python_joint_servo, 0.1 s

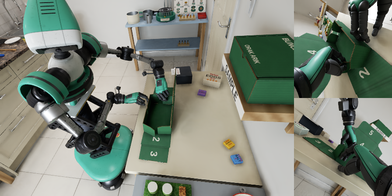R joints 50 20 -95 114 -41 -86 90, 430 84 26, 66 13 -74, 73 12 67, 21, tips 15 29 125, 24 64 126, 7 67 126, -10 40 66, -22 39 59. L joints 57 43 -51 98 78 -62 -62, 558 102 54, 38 -1 -92, 5 100 1, 0, tips 14 -38 123, 22 -52 124, 2 -49 124, -10 -43 56, -22 -42 51. Torso joints 192. Base. Camera 681 -636 784, -23 69 -69, 97 20 -11
right.servo_j([0.877, 0.357, -1.653, 1.991, -0.723, -1.493, 1.568])
right.gripper.move(0.021)
right.move_thumb(0.015, 0.029, 0.125)
right.move_index(0.024, 0.064, 0.126)
right.move_middle(0.007, 0.067, 0.126)
right.move_ring(-0.010, 0.040, 0.066)
right.move_little(-0.022, 0.039, 0.059)
left.servo_j([0.999, 0.754, -0.882, 1.714, 1.369, -1.074, -1.083])
left.gripper.move(0.000)
left.move_thumb(0.014, -0.038, 0.123)
left.move_index(0.022, -0.052, 0.124)
left.move_middle(0.002, -0.049, 0.124)
left.move_ring(-0.010, -0.043, 0.056)
left.move_little(-0.022, -0.042, 0.051)
torso.move(0.192)
base.move(0.000, 0.000, 0.000)

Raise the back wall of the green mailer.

right.servo_j([0.879, 0.357, -1.650, 1.989, -0.717, -1.490, 1.566])
right.gripper.move(0.023)
right.move_middle(0.007, 0.070, 0.127)
right.move_little(-0.021, 0.039, 0.059)
left.servo_j([0.997, 0.751, -0.884, 1.708, 1.371, -1.076, -1.082])
left.move_thumb(0.020, -0.063, 0.112)
left.move_index(0.021, -0.042, 0.119)
left.move_middle(0.005, -0.039, 0.119)
left.move_ring(-0.010, -0.043, 0.055)
left.move_little(-0.021, -0.041, 0.051)
